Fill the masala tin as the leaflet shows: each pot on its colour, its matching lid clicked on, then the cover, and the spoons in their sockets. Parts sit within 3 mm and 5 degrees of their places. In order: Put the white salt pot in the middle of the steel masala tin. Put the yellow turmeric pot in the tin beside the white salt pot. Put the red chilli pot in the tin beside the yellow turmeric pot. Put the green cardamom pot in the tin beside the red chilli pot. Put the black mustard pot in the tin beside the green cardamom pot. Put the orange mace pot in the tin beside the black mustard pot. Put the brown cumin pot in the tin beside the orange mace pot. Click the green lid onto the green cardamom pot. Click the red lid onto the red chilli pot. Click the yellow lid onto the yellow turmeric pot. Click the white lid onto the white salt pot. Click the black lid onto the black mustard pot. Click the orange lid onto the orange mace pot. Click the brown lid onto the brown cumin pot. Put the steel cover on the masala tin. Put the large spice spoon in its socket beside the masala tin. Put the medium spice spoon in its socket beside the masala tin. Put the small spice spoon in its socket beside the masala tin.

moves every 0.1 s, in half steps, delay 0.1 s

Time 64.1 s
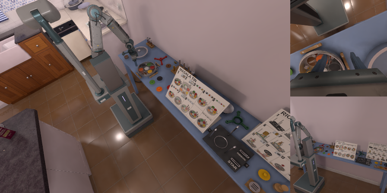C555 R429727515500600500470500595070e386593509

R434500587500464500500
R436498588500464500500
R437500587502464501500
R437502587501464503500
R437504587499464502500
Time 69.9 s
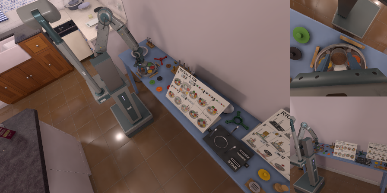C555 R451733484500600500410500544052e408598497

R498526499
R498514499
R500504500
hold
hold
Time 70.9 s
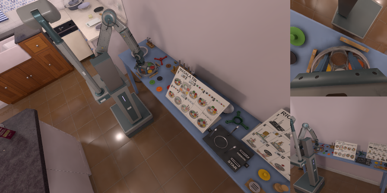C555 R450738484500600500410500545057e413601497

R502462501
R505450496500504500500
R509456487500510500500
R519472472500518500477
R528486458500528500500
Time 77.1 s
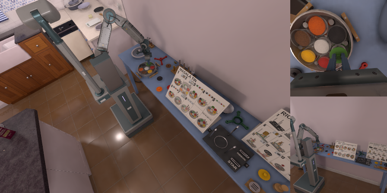C555 R465733512500600500494500600014e406610525

R497500501500500500510
R500500500500500500504
R500496500
R500480500
R501462498
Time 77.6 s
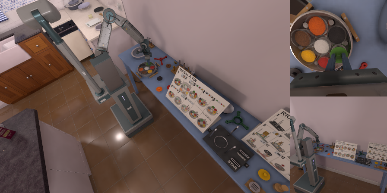C555 R464733512500600500494500600018e405610525

R511458483500506496500
R525464466500514491516
R540480440499524488500
R551494420499532488500
R557502408498536490500
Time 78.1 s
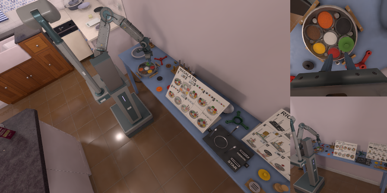C555 R471724502507600500507500600034e403606521

R558504406497536489500
R558504406497536489500e548526489
R556504405497536489500
R556506405497536492500
R556506405499536497500
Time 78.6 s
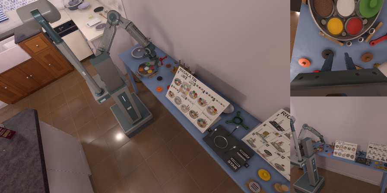C555 R486725477515599494540500592034e416612516

R554506406500536500500
R554508406500536500500
R553512408498536499500
R553516408498536499500
R553520412501534498500e562562460
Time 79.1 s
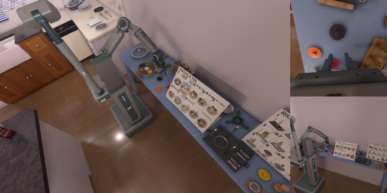C555 R501728452512599488568500573034e434624508

R547524419501530498500
R535522437500524500500
R524516458500518500500
R513508480
R504502493
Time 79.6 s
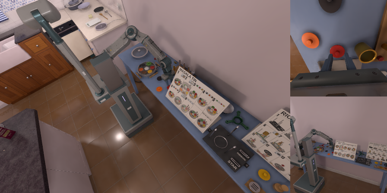C555 R510733435509599486583500555034e447638498

hold
hold
R499516493498500499496
R498532487
R497538489
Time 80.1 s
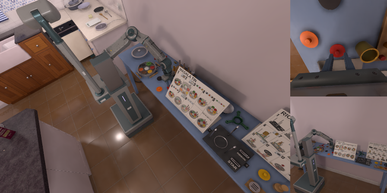C555 R510735433509599486583500555030e447639497

R499532497
R499518502
hold
hold
R500500500500500500476
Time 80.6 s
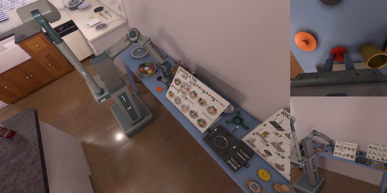C555 R510741432509599486583500556030e449642496

hold
hold
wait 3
R498482504
R494462511500498500500
R485446528500494500500
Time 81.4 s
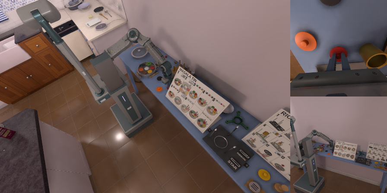C555 R510739433509599486583500556014e449641496

R473440547500490500500
R463444566500486500500
R457454579502482501500e443446554
R451468585502480501500
R449482589499480502500
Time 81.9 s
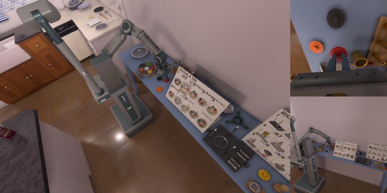C555 R503725447512598487577499564014e437627506

R449490589499480502500
R450496591500480500500
R448500590500480500500
R448500590499480502500
R450504591499480502500e439478538
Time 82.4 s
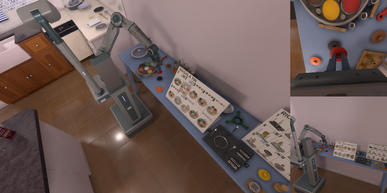C555 R489723471514598489563500578014e420616518

R450506591502480501500e441480535
R452510583502482501500
R457510574500484500500
R467510559500486500500
R478508543500490500500
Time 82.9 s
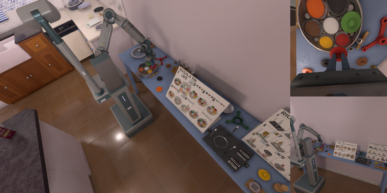C555 R476725494515599492549500587014e405611527

R490504519
R497502505
hold
hold
R498516499
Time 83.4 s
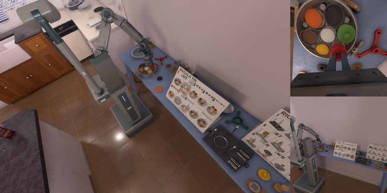C555 R473726500515599492545500589014e402611528

R496532498
R498536499
R500532500
R498532499
R498532499
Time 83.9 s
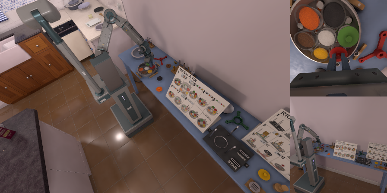C555 R473733499516598492545500589014e406613528

R498532499
hold
hold
R497514501
R497502501
R498500499
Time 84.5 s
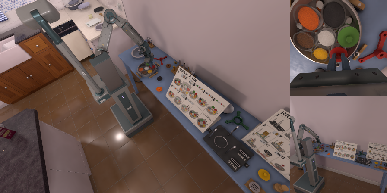C555 R473733499516598493545499589014e406613528

R498500499500500500510
R500500500500500500504
R500498500
R500480500
R502460496
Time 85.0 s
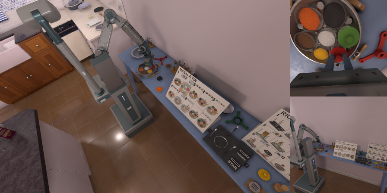C555 R473733499515599493545500589024e406613528

R507450479502500505500
R513450457504500509516
R524454429506500510500
R530460412506500510500e544494455
R532464404505500512500e551504454
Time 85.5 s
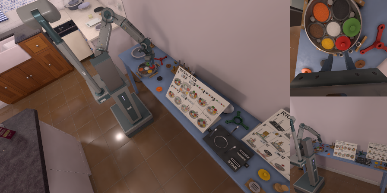C555 R475721491511599495545500589034e406608521

R532466404503500511500e553506451
R531466401504500509500e552508448
R531466401504500509500e553512446
R533466402503500506500e549514445
R536466401e544512446
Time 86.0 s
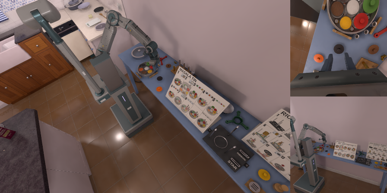C555 R484711464501600500545500589034e420610508

R534466400e542514445
R534466400
R534466400
R536466401
R536466401
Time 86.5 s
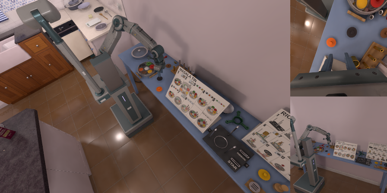C555 R493702437500600500545500589034e431614492

R535466403
R533468407
R529470414
R524478433501498498500
R515484454
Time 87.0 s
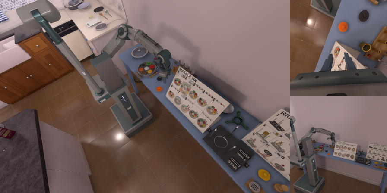C555 R502693412499600500545500589034e440621473

R508492477
hold
hold
hold
hold
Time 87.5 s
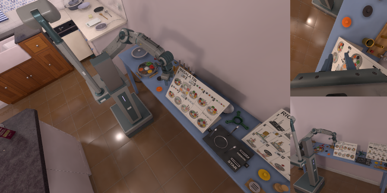C555 R504690406500600500544500590034e441623467

B497500500
B491500500
B485500500
B479500500
B473500500
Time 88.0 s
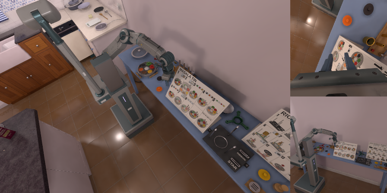C555 R506690403500600500544500590034e443623464

B467500500
B461500500
B456500500
B451500500
B446500500
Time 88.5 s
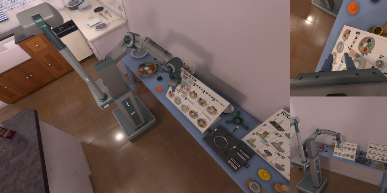C555 R516690388500600500544500590034e453623449

B442500500
B439500500
B435500500
B432500500
B430500501
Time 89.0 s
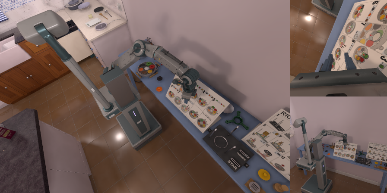C555 R533690361500600500544500590034e471623423

B428500501
B427500501
B426500501
B426500501
B426500500
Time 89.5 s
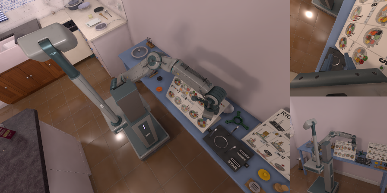C555 R555691329500600500544500590034e492623390

B427500500
B428500500
B430500501
B432500501
B435500501
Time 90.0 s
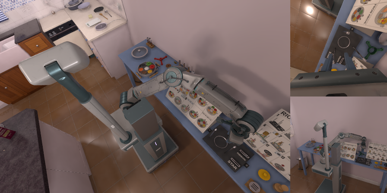C555 R577691297500600500544500590034e514623358

B438500500
B442500500
B447500500
B451500501
B456500501
